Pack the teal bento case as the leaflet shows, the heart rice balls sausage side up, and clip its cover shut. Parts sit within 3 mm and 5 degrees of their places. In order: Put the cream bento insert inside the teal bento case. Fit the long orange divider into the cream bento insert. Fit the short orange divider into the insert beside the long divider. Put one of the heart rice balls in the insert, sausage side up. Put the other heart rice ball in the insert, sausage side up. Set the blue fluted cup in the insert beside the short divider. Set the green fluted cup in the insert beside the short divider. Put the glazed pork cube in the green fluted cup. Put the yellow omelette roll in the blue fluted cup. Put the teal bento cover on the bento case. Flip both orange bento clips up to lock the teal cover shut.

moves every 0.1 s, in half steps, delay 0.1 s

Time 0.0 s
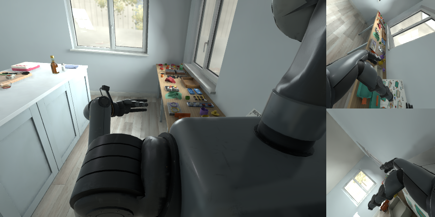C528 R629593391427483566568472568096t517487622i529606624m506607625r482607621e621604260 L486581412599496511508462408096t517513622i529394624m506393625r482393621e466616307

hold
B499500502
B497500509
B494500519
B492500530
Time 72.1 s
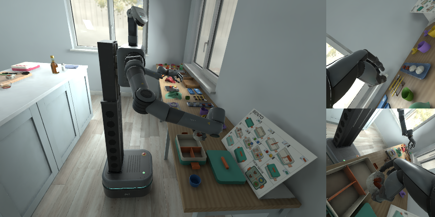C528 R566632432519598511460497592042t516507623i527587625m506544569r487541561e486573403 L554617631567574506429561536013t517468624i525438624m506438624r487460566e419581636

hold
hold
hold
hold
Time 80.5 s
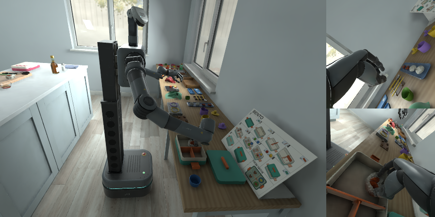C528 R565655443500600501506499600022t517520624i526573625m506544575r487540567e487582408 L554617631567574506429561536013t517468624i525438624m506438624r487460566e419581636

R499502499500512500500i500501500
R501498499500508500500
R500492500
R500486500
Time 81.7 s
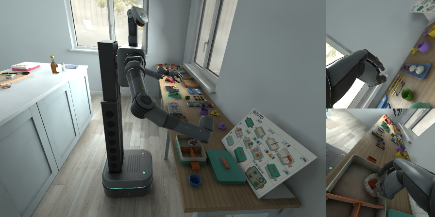C528 R565652443500600501513499599022t517520624i526574625m506544575r487540567e484580406 L554617630567574506429560536014t517468624i525438625m506438624r487460566e419581636

Lt500535500i503467500m500519461
Lt501534496i503470496m500509462
Lm500502477
Lm500501491
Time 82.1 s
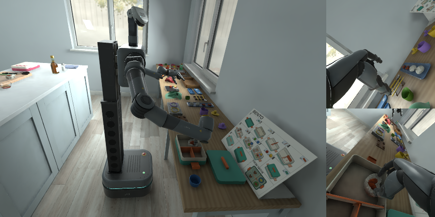C528 R565652443500600501513499599022t517520624i526574625m506544575r487540567e484580406 L554617630567574506429560536061t517506624i528400625m506457583r487460566e419581636

Lm500500495
Lm500499496
hold
hold
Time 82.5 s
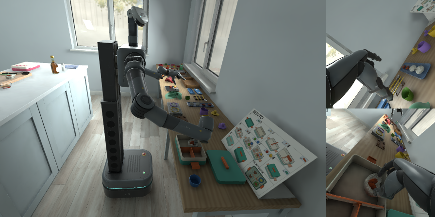C528 R565652443500600501513499599022t517520624i526574625m506544575r487540567e484580406 L554617630567574506429561536070t517512622i529395624m506456576r487460566e419581636

hold
hold
R500478500500504497500 L499504510494494500500t500489502i499509502
R501456499500510494500 L500508521487486502500
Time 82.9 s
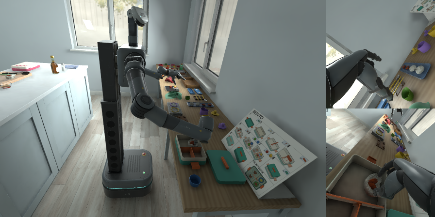C528 R565652443500600501513499599022t517520624i526574625m506544575r487540567e484580406 L554617631566574506429561535070t517512622i529395624m506456575r487460566e419581636

R503446497501522490500 L499510537485474502500i499508501
R503448497505534486500 L499512550482466503500i500504500
R505450494506542481500e436472481 L498516560482456500500t500494501i500505501m500500499
R507456493509546478500e428482487 L498518565484448500500t499500500i500500499m500501500
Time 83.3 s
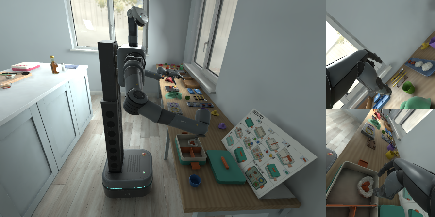C528 R566640443509600502532495595022t517520624i526574625m506544575r487540567e477574401 L554619640564576510423563512054t517502624i528405625m506456575r487460566e418587632

R505462494510550477500 L501518568487444497500t500494501i500505501m500500499
R505466494513550477500 L500516569487444494500t500488501i499512501m500500497r500500498
R507468493516548476500 L499518571485444492500t500502500i500499500m500500501r500499500
R507470493516548476500 L499522571481446491500t500506499m500500501
